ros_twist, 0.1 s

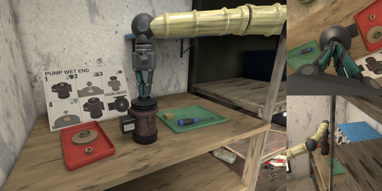R 870 -18 201, 0 1 -100, 80 60 1, 9. Camera 392 316 365, 79 -54 -30, -57 -82 -3

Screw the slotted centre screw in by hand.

twist: {linear: {x: -0.030, y: -0.009, z: 0.000}, angular: {x: 0.08, y: 0.05, z: -1.92}}
gripper: {position: 0.000}
